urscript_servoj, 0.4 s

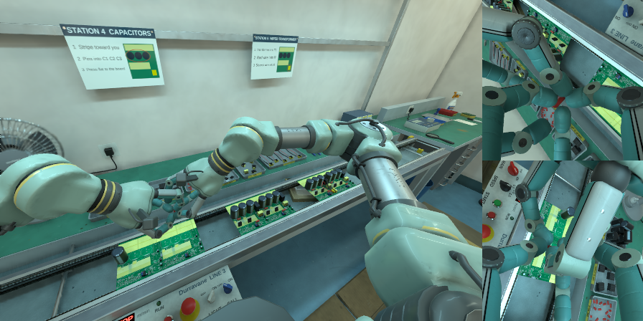R joints 95 48 -86 124 -102 57 -114, 455 -10 350, 22 66 -72, 98 -12 18, 32, tips 0 -27 146, 19 11 146, -20 12 146. L joints 87 32 -76 120 -114 72 -146, 448 -2 334, 15 -66 -73, -78 38 -50, 11, tips 0 12 132, 12 -7 132, -12 -7 132. Torso joints 366. Base. Head -27 34. Camera 105 3 694, 73 -40 -55, -46 -89 3
servoj([1.6614, 0.8334, -1.5031, 2.1665, -1.7857, 0.9916, -1.9849]) # right
rq_move(197) # right
set_thumb([0.000, -0.027, 0.146]) # right
set_index([0.019, 0.011, 0.146]) # right
set_middle([-0.020, 0.012, 0.146]) # right
servoj([1.5210, 0.5641, -1.3346, 2.0881, -1.9967, 1.2591, -2.5542]) # left
rq_move(236) # left
set_thumb([0.000, 0.012, 0.132]) # left
set_index([0.012, -0.007, 0.132]) # left
set_middle([-0.012, -0.007, 0.132]) # left
set_torso([0.366])
set_base([0.000, 0.000, 0.0000])
set_head([-0.4749, 0.5939])

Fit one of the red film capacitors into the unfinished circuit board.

servoj([1.6607, 0.8337, -1.5030, 2.1654, -1.7856, 0.9907, -1.9857]) # right
rq_move(211) # right
set_thumb([0.000, -0.029, 0.146]) # right
set_index([0.012, 0.007, 0.146]) # right
set_middle([-0.015, 0.009, 0.146]) # right
servoj([1.5216, 0.5633, -1.3353, 2.0882, -1.9975, 1.2599, -2.5536]) # left
rq_move(255) # left
set_thumb([0.000, 0.011, 0.130]) # left
set_index([0.008, -0.006, 0.130]) # left
set_middle([-0.006, -0.005, 0.128]) # left
set_base([0.000, 0.000, -0.0002])
